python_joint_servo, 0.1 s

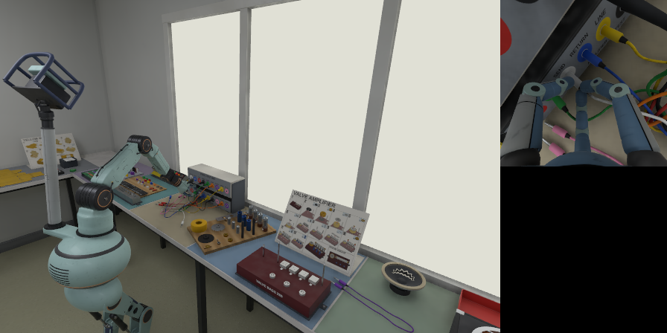R joints -2 49 88 -88 31 -85, 668 -103 50, 51 -49 -71, -78 9 -62, 11, tips 0 -25 147, 9 -2 141, -6 -1 140. Torso joints 284. Base. Camera -872 -1081 857, 89 33 -31, 35 -94 2
arm.servo_j([-0.036, 0.853, 1.538, -1.540, 0.538, -1.476])
arm.gripper.move(0.011)
arm.move_thumb(0.000, -0.025, 0.147)
arm.move_index(0.009, -0.002, 0.141)
arm.move_middle(-0.006, -0.001, 0.140)
torso.move(0.284)
base.move(0.000, 0.000, 0.000)

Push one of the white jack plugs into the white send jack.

arm.servo_j([-0.036, 0.855, 1.541, -1.551, 0.538, -1.464])
arm.gripper.move(0.015)
arm.move_thumb(0.000, -0.024, 0.147)
arm.move_index(-0.010, -0.003, 0.130)
arm.move_middle(0.011, -0.003, 0.130)
